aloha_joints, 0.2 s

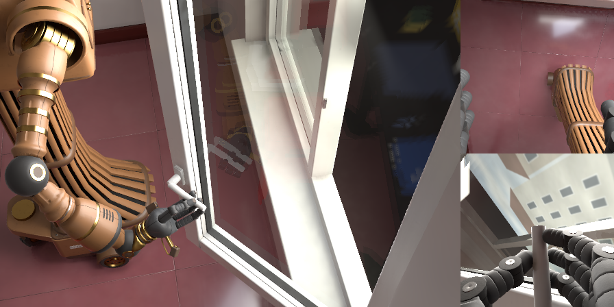R joints -51 70 82 -114 -89 33, 375 -636 1119, 82 6 57, 49 43 -76, 11, tips 0 -11 143, 23 14 145, 0 17 147, -23 8 144. L joints -11 140 121 -49 56 -67, 437 368 1225, 0 0 -100, 0 -100 0, 126, tips 0 76 145, 23 -74 147, 0 -74 147, -23 -74 147. Torso joints 855. Camera 371 -1436 2415, 8 58 -81, 98 -17 -3
[-0.197, 2.450, 2.112, -0.852, 0.980, -1.165, 1.00, 0.000, 0.076, 0.145, 0.023, -0.074, 0.147, 0.000, -0.074, 0.147, -0.023, -0.074, 0.147, -0.894, 1.222, 1.429, -1.985, -1.557, 0.577, 0.08, 0.000, -0.011, 0.143, 0.023, 0.014, 0.145, 0.000, 0.017, 0.147, -0.023, 0.008, 0.144, 0.855]

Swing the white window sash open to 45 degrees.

[-0.188, 2.427, 2.115, -0.873, 0.993, -1.156, 1.00, 0.000, 0.076, 0.145, 0.023, -0.074, 0.147, 0.000, -0.074, 0.147, -0.023, -0.074, 0.147, -0.874, 1.204, 1.367, -2.024, -1.617, 0.661, 0.00, 0.000, 0.005, 0.135, 0.023, 0.003, 0.143, 0.000, 0.004, 0.143, -0.023, -0.001, 0.139, 0.855]
